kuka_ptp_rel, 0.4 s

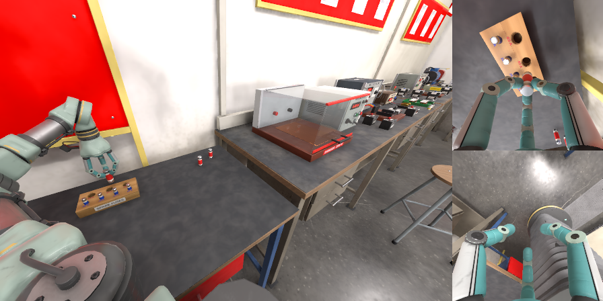R joints 135 42 -126 118 -88 87 38, 422 -206 960, 0 0 -100, -100 3 0, 50, tips 0 -33 146, 29 16 147, -28 17 147. L joints 84 110 -69 80 -140 133 2, 174 737 922, 0 0 -100, 17 99 0, 15, tips 0 15 146, 15 -8 146, -13 -8 146. Torso joints 245. Base. Head 40 30. Camera 102 69 1306, 66 55 -51, 64 -77 0

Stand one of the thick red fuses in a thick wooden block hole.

R: PTP_REL {A1 -0.65, A2 0.03, A3 -0.16, A4 0.27, A5 -0.45, A6 -0.67, A7 0.60}
R: GRIP(49.8)
L: PTP_REL {A1 3.13, A2 4.26, A3 -5.13, A4 -3.02, A5 1.39, A6 -4.02, A7 -5.01}
L: GRIP(1.0)
SET_torso({t1 5.4})
